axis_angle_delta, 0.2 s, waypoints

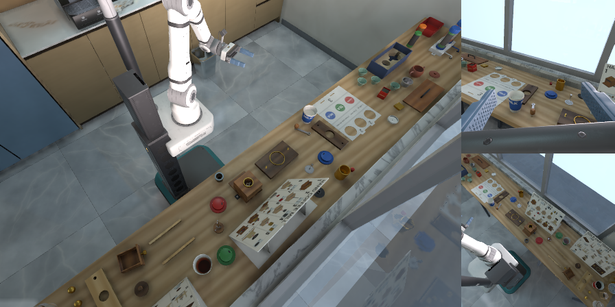R 413 -63 358, 41 -91 -9, -88 -42 23, 110. Base. Camera -310 -801 1212, 32 38 -87, 77 -64 1

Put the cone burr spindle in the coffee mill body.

position: -2.7 -1.7 0.0; rotation: 0.22 0.45 -0.87 8.6; gripper: 7.0
base: 0.1 0.0 -0.1
